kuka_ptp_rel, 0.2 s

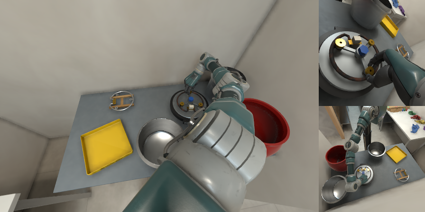R joints 10 66 -3 38 98 -99 -130, 307 -610 103, 1 0 -100, 14 99 0, 19, tips 16 31 123, 24 66 125, 6 65 125, -10 43 56, -22 42 51. Torso joints 773. Base. Head -48 56. Camera 99 -60 732, 37 -41 -83, -74 -67 0

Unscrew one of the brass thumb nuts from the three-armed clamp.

PTP_REL {A1 13.86, A2 -2.54, A3 -11.34, A4 -6.54, A5 -11.92, A6 -7.20, A7 -19.50}
GRIP(4.6)
SET_thumb({thumb_x 0.2, thumb_y -0.9, thumb_z 0.7})
